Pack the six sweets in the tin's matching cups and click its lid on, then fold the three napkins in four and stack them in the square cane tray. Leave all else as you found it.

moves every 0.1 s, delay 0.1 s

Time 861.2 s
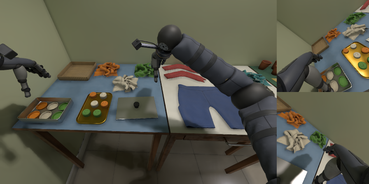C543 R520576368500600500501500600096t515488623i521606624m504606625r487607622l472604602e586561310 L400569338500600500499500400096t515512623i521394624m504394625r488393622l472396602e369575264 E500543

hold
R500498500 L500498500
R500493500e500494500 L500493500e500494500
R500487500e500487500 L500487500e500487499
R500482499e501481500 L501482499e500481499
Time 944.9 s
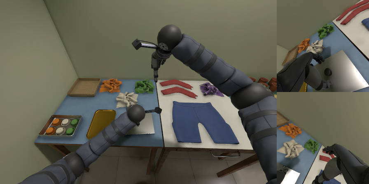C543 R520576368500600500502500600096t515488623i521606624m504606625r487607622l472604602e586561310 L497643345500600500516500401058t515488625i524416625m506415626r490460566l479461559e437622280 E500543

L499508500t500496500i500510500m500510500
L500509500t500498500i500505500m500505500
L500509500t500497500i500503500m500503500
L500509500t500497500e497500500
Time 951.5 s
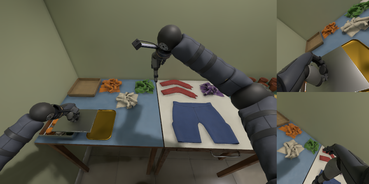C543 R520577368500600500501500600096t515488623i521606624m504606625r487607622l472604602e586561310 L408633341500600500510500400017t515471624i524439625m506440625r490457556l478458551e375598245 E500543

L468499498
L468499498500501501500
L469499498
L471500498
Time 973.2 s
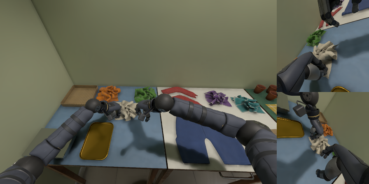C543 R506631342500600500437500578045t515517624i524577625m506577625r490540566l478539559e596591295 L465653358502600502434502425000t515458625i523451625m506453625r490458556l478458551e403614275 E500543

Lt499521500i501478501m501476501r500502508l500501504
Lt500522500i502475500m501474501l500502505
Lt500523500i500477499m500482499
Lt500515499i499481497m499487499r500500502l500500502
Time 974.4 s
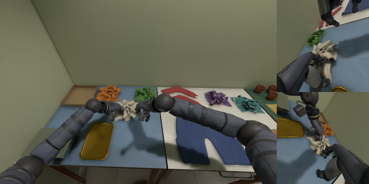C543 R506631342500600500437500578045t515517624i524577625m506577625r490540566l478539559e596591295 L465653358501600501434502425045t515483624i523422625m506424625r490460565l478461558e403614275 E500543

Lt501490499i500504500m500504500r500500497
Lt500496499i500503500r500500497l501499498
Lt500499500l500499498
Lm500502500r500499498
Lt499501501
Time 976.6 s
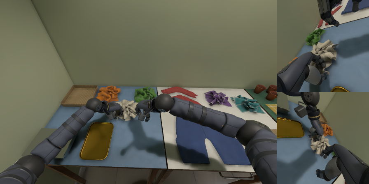C543 R506631342500600500437500578045t515517624i524577625m506577625r490540566l478539559e596591295 L465654358500600500434500424014t516464622i523434624m506437624r491459557l479460552e404614276 E500543

Lt500498500i500502500
Li500502500m500502500r499499499l500499499
Lt500498500r500499499
Li500502500
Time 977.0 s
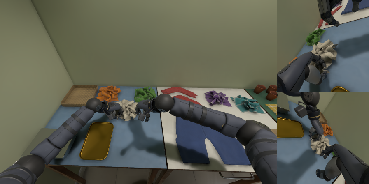C543 R506631342500600500437500578045t515517624i524577625m506577625r490540566l478539559e596591295 L465654358500600500434500424010t516462622i523436624m506439624r490458556l478458551e404614276 E500543

Lt500498500m500501500
Li500502500m500502500
Lt500498500
Li500502500m500502500
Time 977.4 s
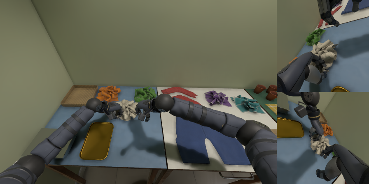C543 R506631342500600500437500578045t515517624i524577625m506577625r490540566l478539559e596591295 L465654358500600500434500424005t516460622i523439624m506441624r490457556l478458551e404614276 E500543

Lt500498500
Lt500495499i499503500m500503500l500500501
Lt501489496i499506499m500506498r500500501
Lt501487495i499507498m500507497
Lt501489495i499507498m500507497
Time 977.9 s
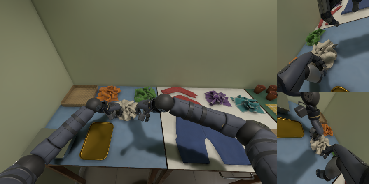C543 R506631342500600500437500578045t515517624i524577625m506577625r490540566l478539559e596591295 L465654358500600500434500424000t516456621i523442624m506445623r490457557l478458551e404614276 E500543

Lr500499499
Ll500500499
Lt501489496
Li499507498
L500499500m500506498
L500498500t501488495
L500495500m499507497
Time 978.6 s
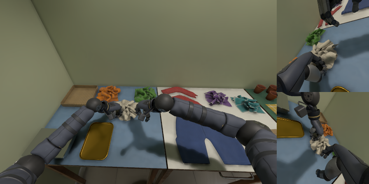C543 R506631342500600500437500578045t515517624i524577625m506577625r490540566l478539559e596590295 L465654358500600499434500424000t516456622i523442624m506445624r490457555l478458551e404614276 E500543

L500491500i499508498m499507497
L499488500
L497487500t501487495i499508497
L494489499i499508497m500507497
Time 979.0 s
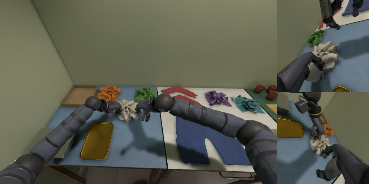C543 R506631342500600500437500578045t515517624i524577625m506577625r490540566l478539559e596591295 L465649357500600500434500425000t516456622i523443625m506446624r490457555l478458551e403612276 E500543

L492491499
L491491499t501486494
L490491499m499508496
L490492499
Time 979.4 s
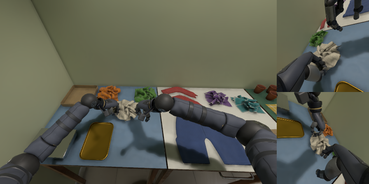C543 R506631342500600500437500578045t515517624i524577625m506577625r490540566l478539559e596591295 L461645357500600500435500424000t516456622i523443625m506446624r490457555l478458551e400611276 E500543

L491492498
L492493499
L494495499
L496497499
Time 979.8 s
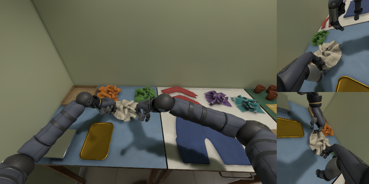C543 R506631342500600500437500578045t515517624i524577625m506577625r490540566l478539559e596591295 L457642357500600500435500424000t516456622i523443625m505446624r490457555l478458551e397609275 E500543

L498498500
L499499500
hold
hold
hold
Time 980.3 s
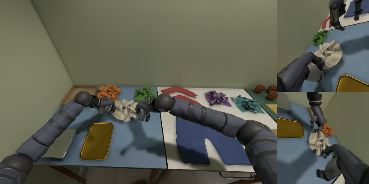C543 R506631342500600500437500578045t515517624i524577625m506577625r490540566l478539559e596591295 L456641357500600500434500424000t516456622i523443625m505446624r490457555l478458551e396609275 E500543

hold
L498500500
L496501499
L493501499500501500500
L490501499500502500500
L487501500500502500500
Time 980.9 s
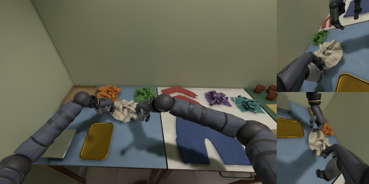C543 R506631342500600500437500578045t515517624i524577625m506577625r490540566l478539559e596591295 L454642356500600500434500425000t516456622i523443625m505446624r490457555l478458551e395608274 E500543

L486502500
L486502499500502500500
L485502499
L485502499500502500500
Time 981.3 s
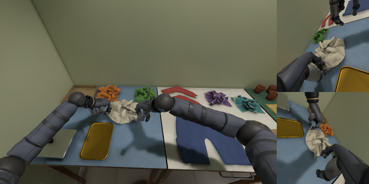C543 R506631342500600500437500578045t515517624i524577625m506577625r490540566l478539559e596591295 L448643356500600500431500427000t516456622i523443625m505446624r490457555l478458551e391606272 E500543

L485502499500502500500
L486501499500502500500
L486501499500502500500
L488502499
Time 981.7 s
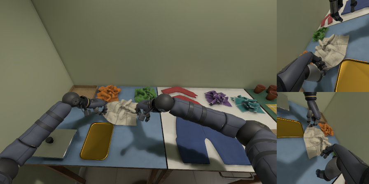C543 R506631342500600500437500578045t515517624i524577625m506577625r490540566l478539559e596591295 L441643356500600500429500429000t516456622i523443625m505446624r490457555l478458551e388605270 E500543

L491502500500501500500
L493501500
L496500500
hold
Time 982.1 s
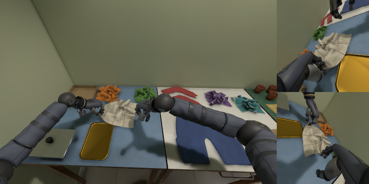C543 R506631342500600500437500578045t515517624i524577625m506577625r490540566l478539559e596591295 L438644356500600500428500430000t516456622i523443625m505446624r490457555l478458551e387604269 E500543

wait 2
R499501500t500502500m500499500l501500500
R497502500t500509499i500497500m500496499r500500498l501500499
R494505500t500503500i500499501m500498500r500500499l501500500
R491507501500499500500t500509499i499496500m500495499r500500498l500500499
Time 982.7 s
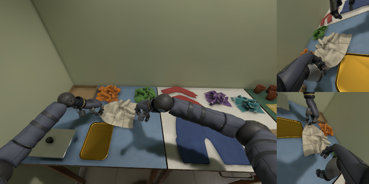C543 R504633342500600500437500578038t515522624i524575625m506574625r490540565l479539559e595591295 L437644356500600500429500430000t516456622i523443625m505446624r490457555l478458551e387604269 E500543

R489509501t500497500i500499500m500500501r500500501l500500501
R488510501500499500500
R487510501500499500500m500502500
R487510501500499500500
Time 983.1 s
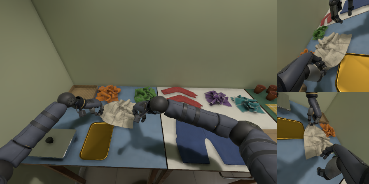C543 R500636343500600500436500577039t515520624i524574625m506574626r490540566l479539559e590594296 L437644356500600500428500430000t516456622i523443625m505446624r490457555l478458551e387604269 E500543

R487510501
R487510501500499500500
R488510501500499500500
R488510501501499500500
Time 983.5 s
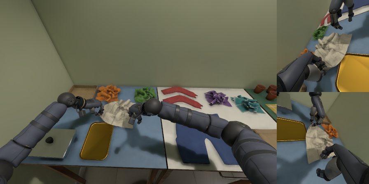C543 R494641343500600499435501576040t515519624i524574625m506575625r490540566l479539560e585596297 L437644356500600500428500430000t516456622i523443625m505446624r490457555l478458551e387604269 E500543

R488510501501499500500
R487510500
R488511501500499500500
R490512502
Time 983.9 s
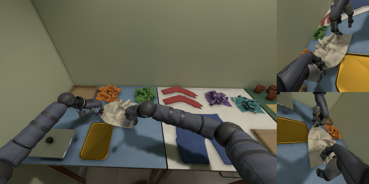C543 R488645344500600500434500575040t515519624i524574625m506575625r490540566l479539560e580599298 L437644356500600500428500430000t516456622i523443625m505446624r490457555l478458551e387604269 E500543

R493513502
R496514502
R498513501
R499511500
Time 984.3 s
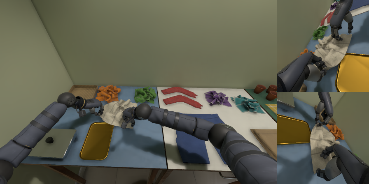C543 R486651345501600500433501575040t515519624i524574625m506575625r490540566l479539560e577601297 L438644356500600500428500430000t516456622i523443625m505446624r490457555l478458551e387604269 E500543

R500507500
R500503500
hold
R501503499 L499500500500501500500
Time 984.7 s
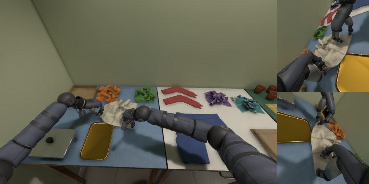C543 R485654345500600500433500575040t515519624i524573625m506574625r490540566l479539560e576602297 L437644356500600500428500430000t516456622i523443625m505446624r490457555l478458551e387604269 E500543

Rt500501501i500501501
L500500501
hold
Rt500505500i500496500m500497500
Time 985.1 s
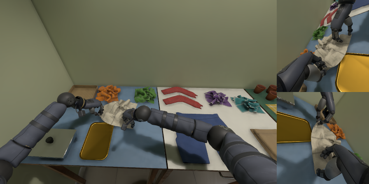C543 R485653345500600500433500575040t515519625i524574626m506574625r490540566l479539560e577602297 L437644356500600500428500431000t516456622i523443625m505446624r490457555l478458551e387604269 E500543

R500504500t500506500i500494500m500496501
hold
Rt500506500i500494500m500495501
Rt500506500i500494500m500494500
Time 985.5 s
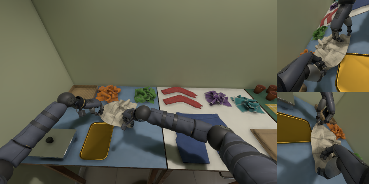C543 R485653345500600500433500575031t515524625i524568626m506570626r490540566l479539560e576602297 L437644356500600500428500431000t516456622i523443625m505446624r490457555l478458551e387604269 E500543

Rt500506500i500494500m500494500
Rt500507500i500494500m500494500
Rt500507499i500493499m500494499
Rt501508499i500493499m500494499
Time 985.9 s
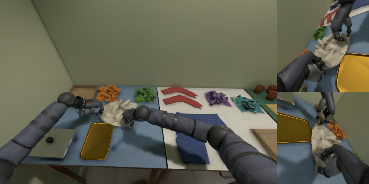C543 R485653345500600500433500575019t514527625i524561626m506562626r490540566l479539560e576602297 L437644356500600500428500431000t516456622i523443625m505446624r490457555l478458551e387604269 E500543

Rt501508499i500494500m500494500
Ri500496500
Rt500507499i500495500m500495500
R501504500t500506500i500494500m500495500
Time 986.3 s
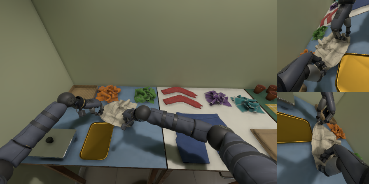C543 R485653345500600500433500575007t515534625i524555625m506556625r490540566l479539560e576602297 L437644356500600500428500431000t516456622i523443625m505446624r490457555l478458551e387604269 E500543

Rt500506500m500495500
Rt500505500i500494499m500495500
Rt500506500m500494500
Rt500504499i499496499m500498499
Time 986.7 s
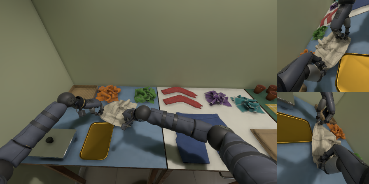C543 R485653345500600500433500575000t515537625i525551626m507551626r490540566l479539560e576602297 L437644356500600500428500431000t516456622i523443625m505446624r490457555l478458551e387604269 E500543

Rt501509497i498494498m499496498r500500499l500500499
Rt501515495i497492497m499494497r500500497l500500497
Ri497492497m499493497l501500497
Rr500500497
Rr500500497l501501497
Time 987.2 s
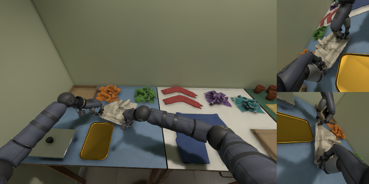C543 R485653345500600500433500575000t514537625i524550626m506551626r490540564l479539557e576602297 L437644356500600500428500431000t516456622i523443625m505446624r490457555l478458551e387604269 E500543

Rr500500497
Rr500500497
Rr500500497l500500498
Rl500500498
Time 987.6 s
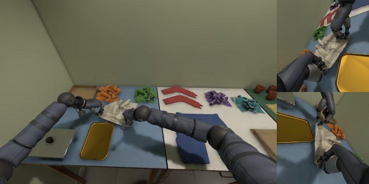C543 R485653345500600500433500575000t514537625i524550626m506551626r490540559l479540554e576602297 L437644356500600500428500431000t516456622i523443625m505446624r490457555l478458551e387604269 E500543

Rr500501497l500500498
Rl500501498
hold
Rt502517494i497491496m499492496r499501499
Rt503524491i496487495m499489494r499502499l500501500
Rt503526490m499488494
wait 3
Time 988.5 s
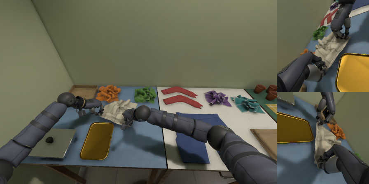C543 R485653345500600500433500575000t514538625i525550626m505550626r490542556l478542551e576602297 L437644356500600500428500431000t516456622i523443625m505446624r490457555l478458551e387604269 E500543

R502502500 L500498500i498509497
R502498501 L500495500
R503492501500499501500r500501499e505493503 L500490499501500500500
R503485501 L500486498501500499500
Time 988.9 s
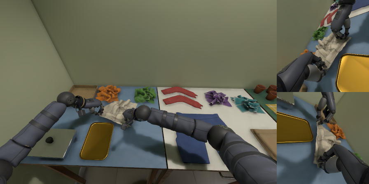C543 R486652345500600500433500574000t515539625i525550626m505550626r490543556l478542551e578601297 L438642355500600500428500431000t516456622i523443625m505446624r490457555l478458551e387603269 E500543

R504480500501499501500i495487494 L501483497501500499500
R504477500501499501500 L501481497501500499500
R505477502501499501500 L501480497501500499500
R504477502i494487495 L502480497501500499500
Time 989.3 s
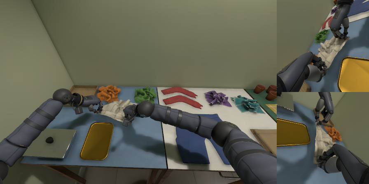C543 R487642345498600502432497573000t515540625i527550625m505551626r490543556l478542551e581597299 L438634354502600502428503431000t516456622i523443625m505446624r490457555l478458551e384601269 E500543

R505477501501499500500 L504480496501500499500
R506477500 L505481496501500499500
R508478500501499501500 L507482496501500499500
R509478500 L509482496501500499500
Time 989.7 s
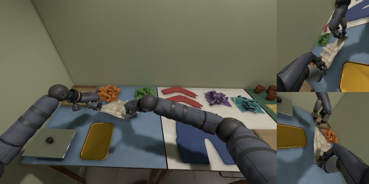C543 R490632346497600503431496572000t515540625i527549625m505551626r490543556l478542551e584593300 L441625353504600504428505431000t516456622i523443625m505446624r490457555l478458551e383599269 E500543

R510480499501499501500i493489495 L511483496502500498500
R511480499 L512484496502500497500
R513480499502500502500e516489499 L512485496502500498500
R514481498502500503500 L512485496502500498500
